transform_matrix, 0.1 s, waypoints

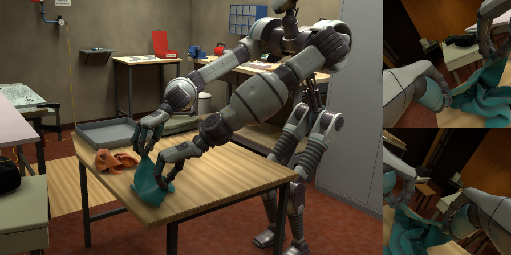R 960 105 862, 33 7 -94, 92 17 34, 0, tips 23 51 152, 30 70 154, 6 67 153. L 963 268 811, 19 -20 -96, -97 11 -22, 0, tips 23 -52 151, 28 -73 155, 6 -66 152. Base. Camera 1522 1250 1372, -53 -79 -31, -83 55 3
right matrix: -0.184 0.925 0.333 0.960 0.983 0.168 0.075 0.105 0.013 0.342 -0.940 0.862; gripper: 0.000; thumb: 0.023 0.051 0.152; index: 0.030 0.070 0.154; middle: 0.006 0.067 0.153
left matrix: -0.152 -0.969 0.193 0.963 -0.972 0.112 -0.204 0.268 0.177 -0.218 -0.960 0.811; gripper: 0.000; thumb: 0.023 -0.052 0.151; index: 0.028 -0.073 0.155; middle: 0.006 -0.066 0.152
base: 0.000 0.000 0.000

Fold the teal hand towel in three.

right matrix: -0.191 0.928 0.319 0.948 0.981 0.179 0.067 0.098 0.005 0.326 -0.945 0.892; thumb: 0.025 0.077 0.140; index: 0.029 0.052 0.146; middle: 0.007 0.059 0.150
left matrix: -0.160 -0.970 0.183 0.943 -0.975 0.126 -0.182 0.268 0.154 -0.208 -0.966 0.871; thumb: 0.025 -0.077 0.140; index: 0.029 -0.051 0.146; middle: 0.006 -0.060 0.149
